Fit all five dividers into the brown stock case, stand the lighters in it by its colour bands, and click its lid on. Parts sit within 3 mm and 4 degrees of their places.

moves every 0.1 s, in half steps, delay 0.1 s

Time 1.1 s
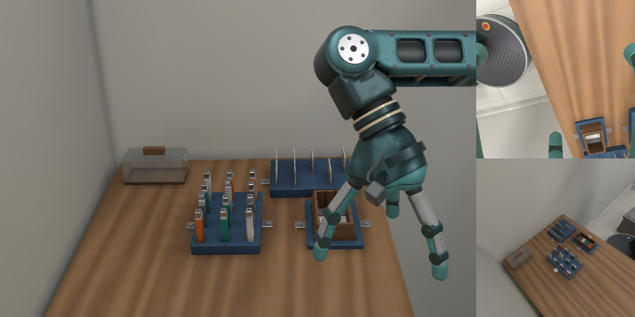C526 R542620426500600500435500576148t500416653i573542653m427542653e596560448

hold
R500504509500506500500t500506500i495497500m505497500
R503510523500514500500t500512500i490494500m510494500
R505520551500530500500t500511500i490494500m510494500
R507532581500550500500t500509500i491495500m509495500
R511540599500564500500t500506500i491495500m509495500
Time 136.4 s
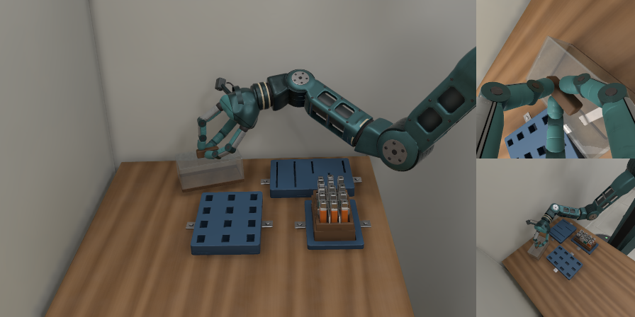C526 R476651569431571485569571516010t500489649i512507652m487508651e577641540

R513506496i487494493m513494493
R504500498500498500500i487494493m514494493
Ri486494493m514494493
Ri486494493m514494493
R500502500t500501500i490496495m510495495
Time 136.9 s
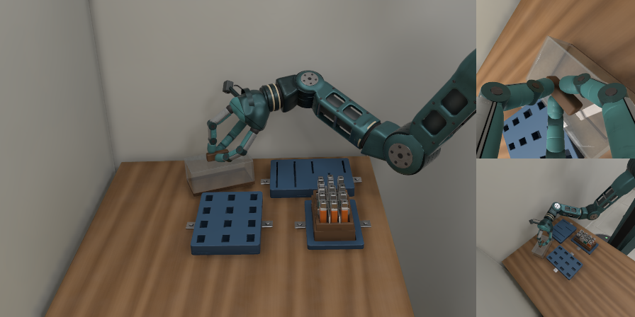C526 R480652568432571481568571518010t500489649i512507652m487508651e579642539

R500506500i496498498m504498498
R500510500t500499500i501500500m499500500
R501508502m499501500
Rt500498500i501501500m499501500
R500500500t500497500i502501499m498501499
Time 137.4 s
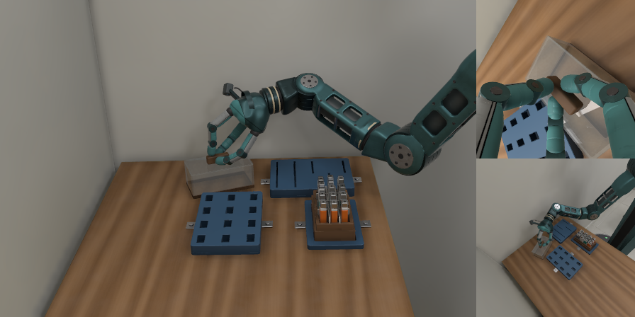C526 R480654568432571481568571518013t500488649i514508652m485509652e579642539

R500498500t500493501i507504500m495503500
R500490500t500492502i507504500m494503500
R500480500501500497500t500492502
R500476500503500492500t500494502m498501501
R500480500505500482500
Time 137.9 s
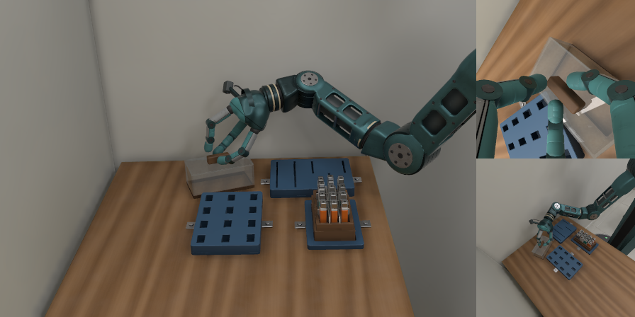C526 R480652568432571482569570519028t500479651i520512652m479512652e579642540

R496484500503504461500
R492488502500512442500
R492490502499524434500t500499500
R492496502500536436500
R494498501504548440500
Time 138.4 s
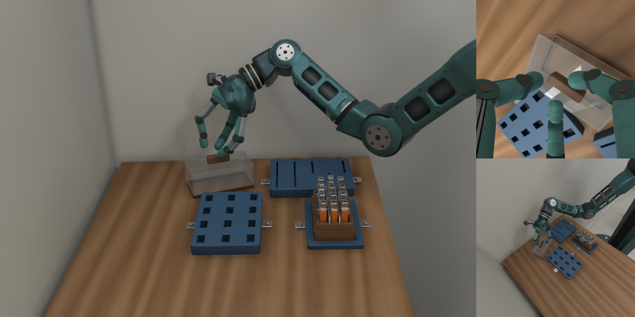C526 R480649568463592487591539513032t500476652i521512652m479512653e565632543

R497500499508550447500
R500502500509540464500
R501502502510526480500
R501502502506512490500
hold
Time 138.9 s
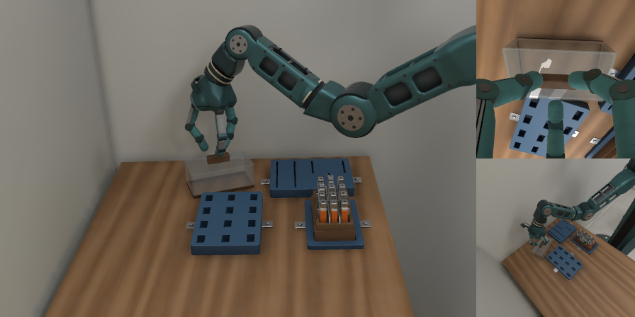C526 R480649569497600498598502480032t500475652i521512652m479512653e551620539

hold
R503508501501502502500
R505516502
R504522503
R501520502
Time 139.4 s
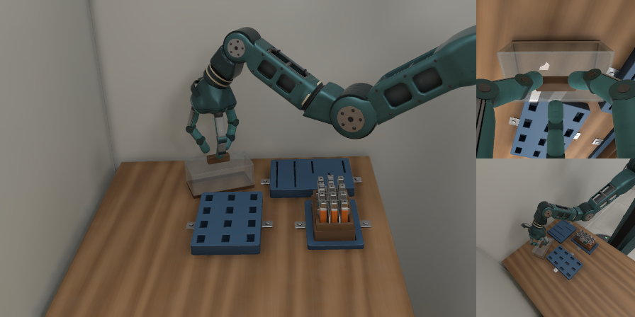C526 R481651569500600500597500476032t500475652i521512652m479512653e552621538

R500512500
R500504500
hold
hold
R500506500t500502500i498499500m503498500
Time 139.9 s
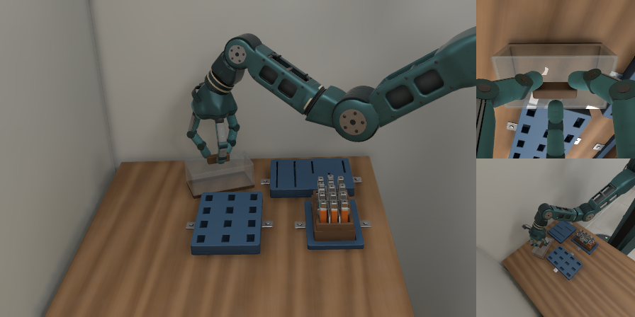C526 R481654569500600500597500476032t500475652i521512652m479512653e553622538

R500510500502500499500t500505500i496498500m505497500
R500508500
Rt500505500i496498500m505497500
Rt500505500i496498500m505497500
Rt500500501i496498500m505497500
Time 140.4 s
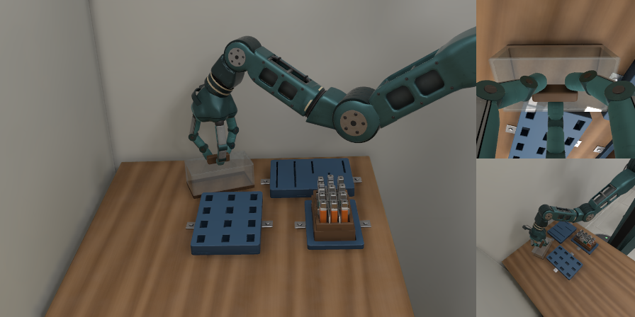C526 R481655569500600501597500476023t500480652i518510652m483510653e553622538

Rt500499500i495497500m501499499
Ri495497500
Ri494496499
Ri493496499
Ri493496499
Ri493496499
Ri492495498
Ri492495498m502499499
Ri492495498
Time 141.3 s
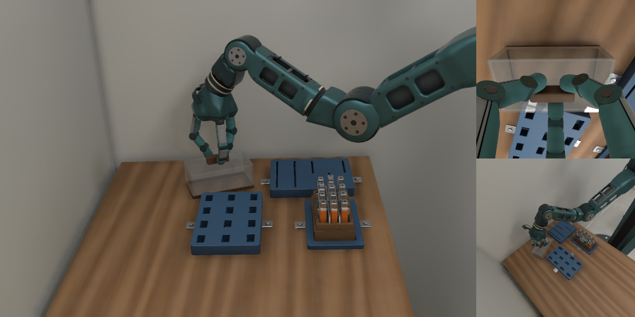C526 R481655569500600501597500476019t500480653i511507655m482510653e553622538

Rt500510496i485491491m514492493
Rt500521489i472484478m528484482
Rt500529482i463479464m538478469
Rt500521486m538478469
R500498500t500517489i466480467
R500490500t500515490i466481468m538479470e500488500
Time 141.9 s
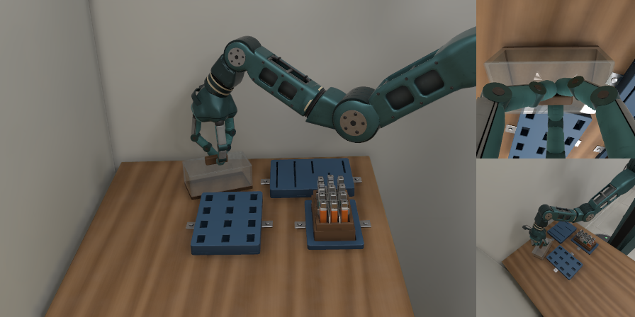C526 R481655569500600500597500476007t500492647i507504652m483510652e553622538

R498478501i466481468e502476499
R500466500i466482468m538479470e502466499
R502456499i466482468m538479470e500460500
R500446500i466482468m538479470e498454501
R500446500i466482468m538479470e496452502
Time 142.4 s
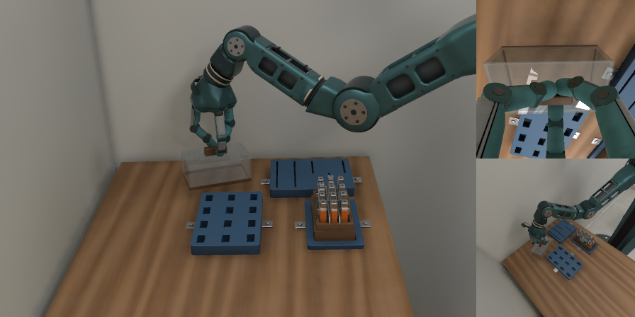C526 R481648569500600501597500476007t500493647i507504652m482510652e553616538

R500450500t500514491i466483468m539479470e498454501
R500454500i465483468m539479470e498456501
R500460500i465483468m539480469e500458500
R500456500i465483468m539480469e500456500
R501458502i465484468m539480469e500456500
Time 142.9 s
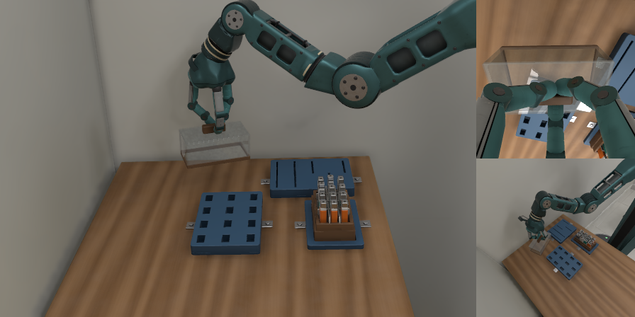C526 R481635569500600501597500476007t500493647i507504652m482510652e552604538

R501456502i465484468m539480469e500456500
R500456500i465484468m539480469e500456500
R500454500i465484468m539480469e500456500
R500456500i464484468m540480469e500456500
R500456500i464485468m540480469e500456500
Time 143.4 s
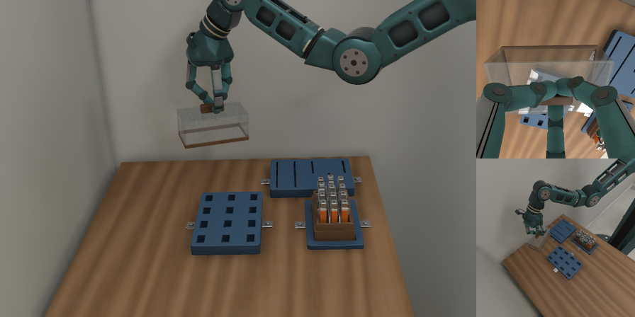C526 R481624569500600501597500476007t500493647i507504652m482510652e552592538

R500456500t499513492i464485468m540480469e500456500
R500458500i464485467m540480468e500456500
R500456500i464485467m540480468e500456500
R502456499i464485467m540480468e500456500
R500454500i464485467m540481468e500456500
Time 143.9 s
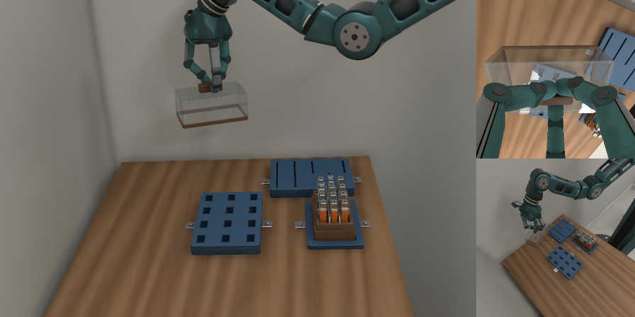C526 R480612569500600501597500476007t500492647i507504652m482510652e552580538

R500460500i464485467m540481467e500458500
R500468500t499512492i464485467m540481467e502462499
R500478500i464486467m540481467e504472498
Rt499512493i464486467m540481467
Rt499512493i463486467m541481467
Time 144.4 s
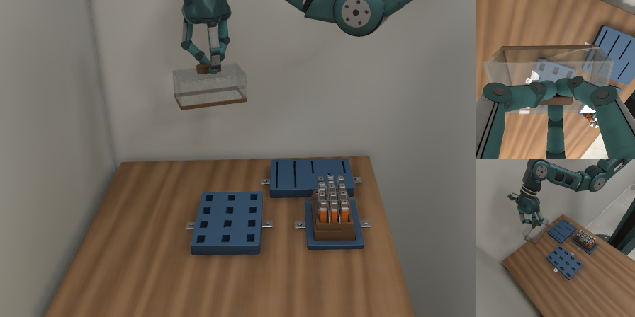C526 R480603569500600501597500476007t500492647i507504652m482510652e553570538

Rt499512493i463486467m541481467
Rt499512493i463486467m541481467
Rt499511493i463486467m541481467
R502498499t499511493i463486467m541481467
R512506492500494500500t499511494i463486467m541481467
R523516480500486500500t499511494i463486467m541481467
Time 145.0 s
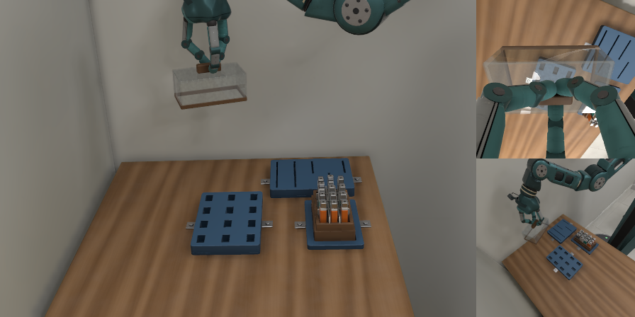C526 R480602569500600501597500476007t500492648i507504652m482510652e553570538

R544526463499472498500t499511494i463486467m541481467
R563530447499458498500t499511494i463487467m541481467
R576534436499452498500t499511494i463487467m541481466
R577536435499450498500t499510494i463487467m541481466
R577538435499450498500t499510494i463487467m541481466
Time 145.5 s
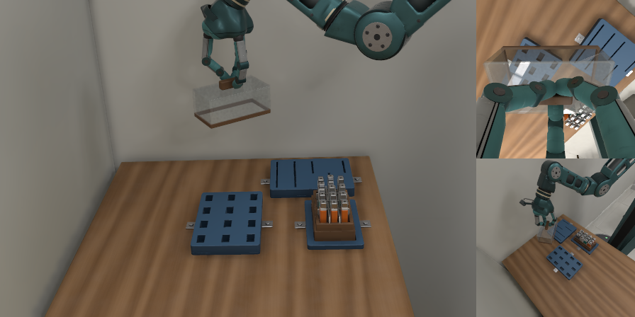C526 R493609558500600501600500504007t500492648i507504652m483510652e563582533

R576540436498450496500t499510494i463487467m541481466
R575540434498450496500t499510494i463487467m541481466
R575540434498450496500t499510494i462487467m541481466
R576538436499450498500t499510495i462487467m542481466
R577538435499450498500t499509495i462487467m542481466
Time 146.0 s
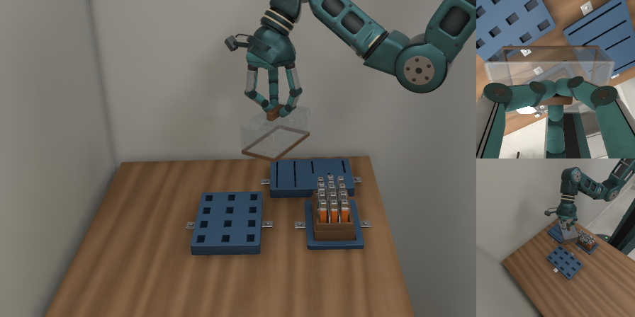C526 R513620541501600502588498548007t500492648i507504652m483510652e580595524

R577536433498450496500t499509495i462488467m542481466
R573534435498452496500t499509495i462488467m542481466
R558530449499462498500t499509495i462488467m542481466
R541526466499472498500t499509495i462488467m542481465
R521516483499486498500t499509495i462488467m542481465
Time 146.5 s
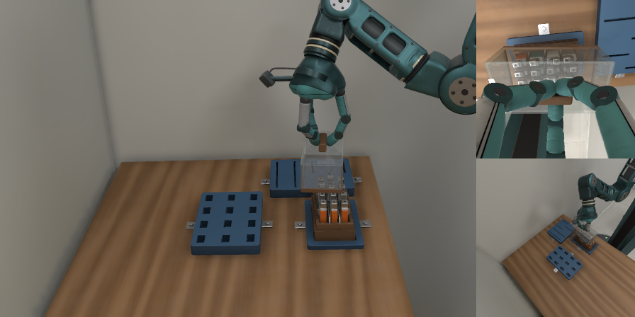C526 R532629525502600502560497580007t500492648i507504652m483510652e596601515

Rt499509495i462488467m542482465
R500500500499500498500t499508495i462488467m542482465
Rt499508495i462488467m542482465
R500500500t499508495i462488467m542482465
R501506502t499508496i462488467m542482465
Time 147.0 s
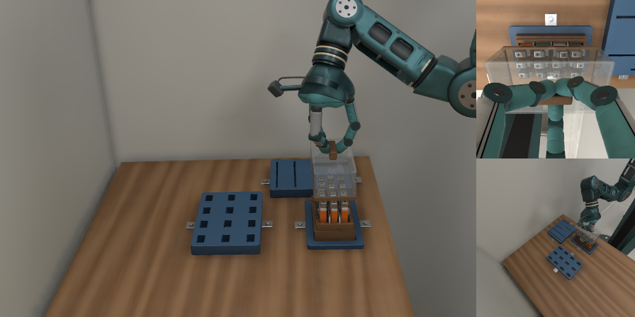C526 R535631523502600502554497584007t500492648i507504652m483510652e598602514

R501514502497500499500t499508496i462489467m542482465
R501526502t499508496i462489467m542482465
R501536502498500501500t499508496i462489467m542482465
R502542499t499508496i462489467m542482465
R502540499t499508496i462489467m542482464
